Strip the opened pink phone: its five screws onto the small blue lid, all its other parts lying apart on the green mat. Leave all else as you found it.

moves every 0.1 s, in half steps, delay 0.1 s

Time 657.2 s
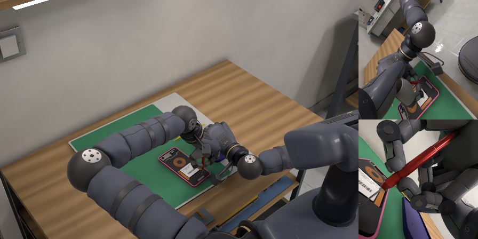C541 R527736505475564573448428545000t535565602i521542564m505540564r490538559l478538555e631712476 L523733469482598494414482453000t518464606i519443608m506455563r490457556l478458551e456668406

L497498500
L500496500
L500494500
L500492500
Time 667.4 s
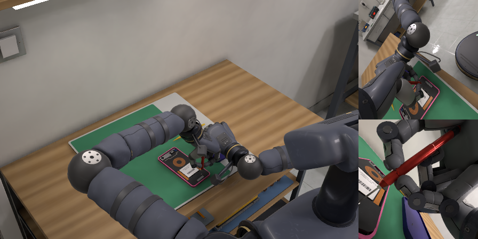C541 R527736505475564573448428545000t535565602i521542564m505540564r490538559l478538555e631713476 L522733469481598497410481460000t518464606i519443608m506455563r490457556l478458551e456669406

L497504500502488501500
L499500502500494500500
Lt499492496
hold
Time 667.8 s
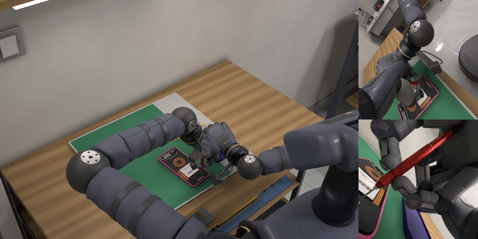C541 R527736505475564573448428545000t535565602i521542564m505540564r490538559l478538555e631713476 L522734468481598495414481453000t518464606i518443608m506455563r490457556l478458551e456668405

hold
hold
Lt500494497i501504498
hold
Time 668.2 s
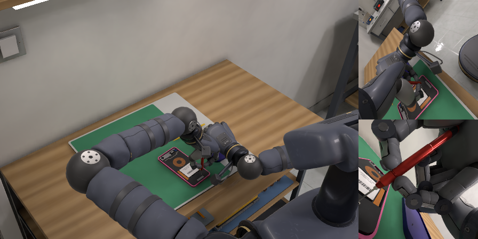C541 R527736505475564573448428545000t535565602i521542564m505540564r490538559l478538555e631713476 L522734468481598495414481453000t517464607i518443608m506455563r490457556l478458551e456668405

L502496501
L502492501
L500492500500494500500e501486498
L501494498500488500500
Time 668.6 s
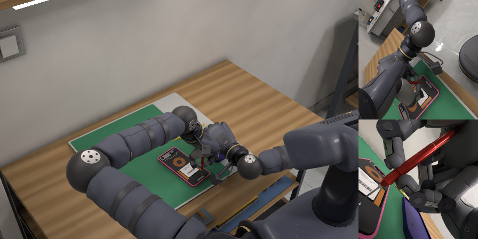C541 R527736505475564573448428545000t535565602i521542564m505540564r490538559l478538555e631713476 L522733469481598495414481452000t517464607i519443608m506455563r490457556l478458551e456668405

L501496498500486500500
L500498500500488500500
L500500500500492500500
hold
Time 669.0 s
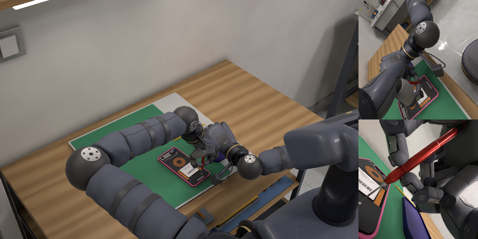C541 R527736505475564573448428545000t535565602i521542564m505540564r490538559l478538555e631712476 L522732469482598493419481445000t517464607i519443608m506455563r490457556l478458551e456665405

L500500500
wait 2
L500500500500516500500
L502500501502534501500
L502500501502552501500
